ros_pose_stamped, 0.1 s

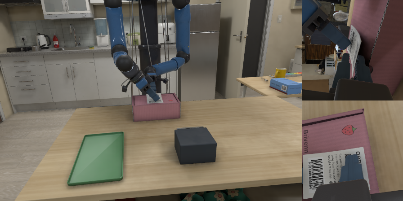R 594 41 901, -6 61 -79, 99 11 0, 0. L 494 28 903, 97 9 -24, -24 -2 -97, 13. Base. Camera 1548 49 1247, -94 -3 -35, -2 100 -4
right_pose: {position: {x: 0.5939, y: 0.0412, z: 0.9014}, orientation: {x: -0.632, y: -0.704, z: -0.218, w: 0.241}}
right_gripper: {position: 0.0000}
left_pose: {position: {x: 0.4939, y: 0.0275, z: 0.9034}, orientation: {x: -0.583, y: 0.529, z: -0.414, w: 0.457}}
left_gripper: {position: 0.0133}
base: {forward: 0.0000, left: 0.0000, turn_left: 0.000}

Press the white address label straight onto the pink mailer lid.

right_pose: {position: {x: 0.5940, y: 0.0415, z: 0.8994}, orientation: {x: -0.632, y: -0.703, z: -0.217, w: 0.241}}
left_pose: {position: {x: 0.4791, y: 0.0302, z: 0.9050}, orientation: {x: -0.583, y: 0.529, z: -0.415, w: 0.457}}
base: {forward: -0.0002, left: 0.0000, turn_left: 0.000}
